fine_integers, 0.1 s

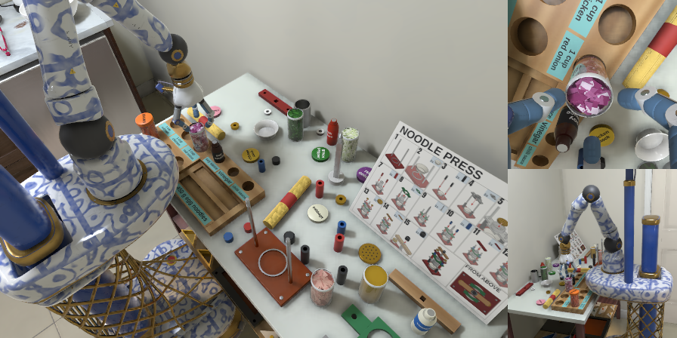R 350 71 143, 1 -1 -100, 100 1 1, 55, tips 0 -36 146, 31 17 146, -31 17 146. Base. Camera 31 -720 878, 34 54 -77, 77 -63 -10
35044,7055,14300,22047,22174,95,5511,0,-3638,14620,3051,1739,14648,-3067,1720,14628,0,0,0

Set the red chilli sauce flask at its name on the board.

37620,4952,17209,21917,22030,-7,5985,0,-3855,14614,3271,1840,14642,-3267,1824,14623,-11,1,0
